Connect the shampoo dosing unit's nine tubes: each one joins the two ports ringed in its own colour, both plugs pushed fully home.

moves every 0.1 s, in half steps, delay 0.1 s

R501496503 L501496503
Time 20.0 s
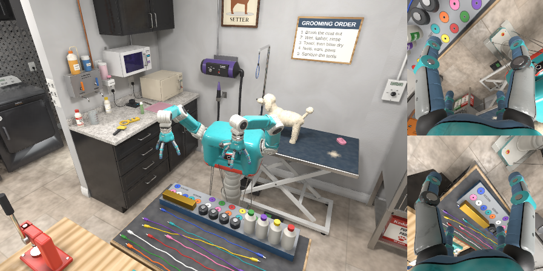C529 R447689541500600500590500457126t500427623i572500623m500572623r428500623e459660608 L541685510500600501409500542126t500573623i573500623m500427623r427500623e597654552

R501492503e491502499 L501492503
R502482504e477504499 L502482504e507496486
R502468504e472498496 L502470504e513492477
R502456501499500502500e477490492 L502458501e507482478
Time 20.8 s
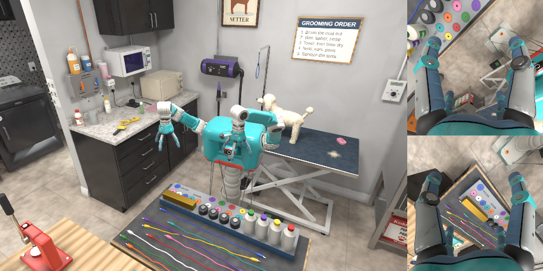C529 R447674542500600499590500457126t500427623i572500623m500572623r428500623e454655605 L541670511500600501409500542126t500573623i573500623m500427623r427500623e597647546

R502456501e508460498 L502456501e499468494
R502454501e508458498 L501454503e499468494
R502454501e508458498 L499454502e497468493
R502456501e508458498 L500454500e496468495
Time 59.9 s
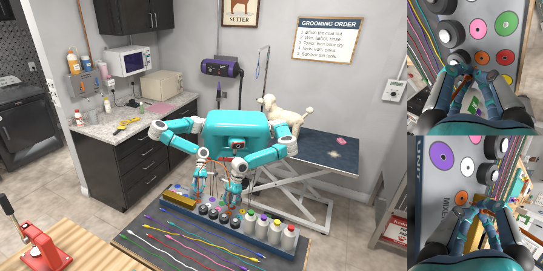C529 R491731501489570430422450462002t500500621i513500622m500515623r494500625e434662554 L532731477478594473487525596004t500502622i512500621m500484622r494500622e610669519

Li469491476m494542453
Li469491476m494542453
Li470491476m494542453
Li470491476m494542453
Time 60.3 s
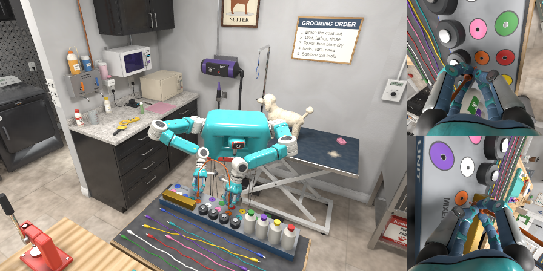C529 R491731501489570430422450462002t500500621i513500622m500515623r494500625e434662554 L532731477478594473487525596004t500502622i512500621m500484622r494500622e610669519

Li470491477m494542454
Li470490477m494542454
Li470490477m494542454
Li470490477m494542454
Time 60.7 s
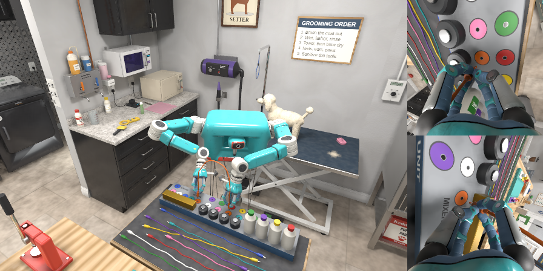C529 R491731501489570430422450462002t500500621i513500622m500515623r494500625e434662554 L532731477478594473487525596004t500502622i512500621m500484622r494500622e610669519

Li470490477m494542454
Li470490477m494542453
Li470490477m494542453
Li470490477m494542454
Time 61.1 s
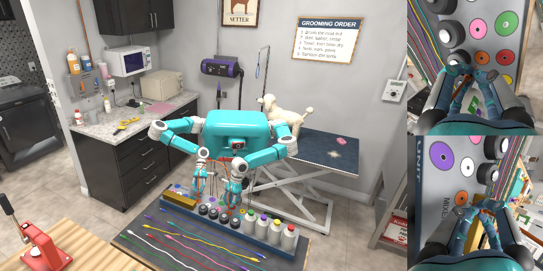C529 R491731501489570430422450462002t500500621i513500622m500515623r494500625e434662554 L532731477478594473487525596004t500502622i512500621m500484622r494500622e610669519

Li470490477m494542454
Li470490477m494542454
Li470490477m494542454
Li470490477m494542454
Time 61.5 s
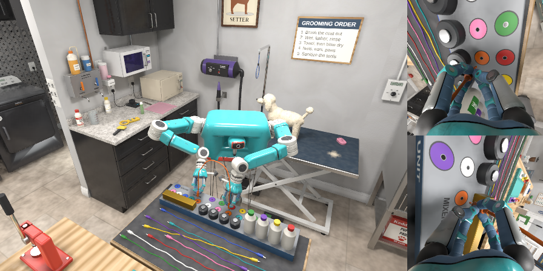C529 R491731501489570430422450462002t500500621i513500622m500515623r494500625e434662554 L532731477478594473487525596004t500502622i512500621m500484622r494500622e610669519

Li470490477m494542454
Li470490477m494542454
Li470490477m494542454
Li470490477m494542454
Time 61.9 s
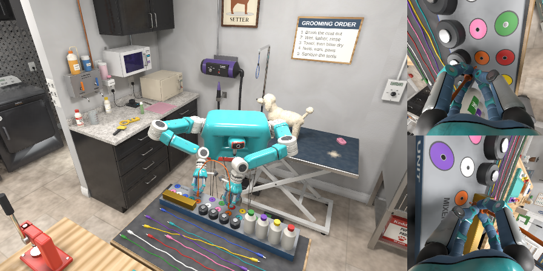C529 R491731501489570430422450462002t500500621i513500622m500515623r494500625e434662554 L532731477478594473487525596004t500502622i512500621m500484622r494500622e610669519

Li470490477m494542454
R501500503501500498500 L501500503502500501500i470490477m494542454
R499512502507500493500 L498510506i470490477m494542454
R499520502512500489500 L499518509501500503500i470490477m494542454
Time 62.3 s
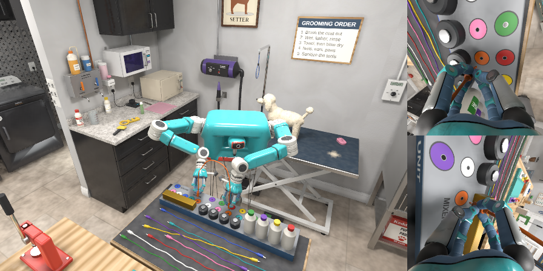C529 R491732501490571430422451462002t500500621i513500622m500515623r494500625e433663555 L532731477478594473487524596004t500502622i512500621m500484622r494500622e610670519

R497520501509500489500 L498522511501500506500i470490477m494542454
R499516502504500493500 L500522507i470490477m494542454
R499510502502500497500 L499518504501500503500i470490477m494542454
R497506501 L499512502i470490477m494542454
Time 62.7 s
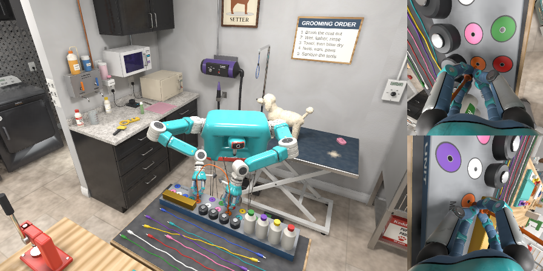C529 R491737501494576435419459459002t500500621i513500622m500515623r494500625e431665556 L531737479475593474486523596004t500502622i512500621m500484622r494500622e611673518

R497504498 L500506500i470490477m494542454
R498502499 L503504499i470490477m494542454
R501504503 L503504499i470490477m494542454
R501504503 L501504498i470490477m494542454
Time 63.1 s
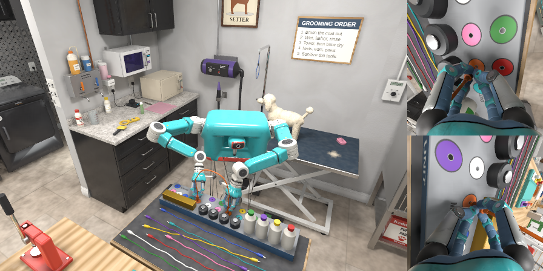C529 R490738500495576435419459459002t500501621i513500622m500515623r494500625e431666555 L532739478475593474487523596004t500502622i512500621m500484622r494500622e611674518

L500504500i470490477m494542454
R499502502 L502508501i470490477m494542454
Li470490477m494542454
Li470490477m494542454
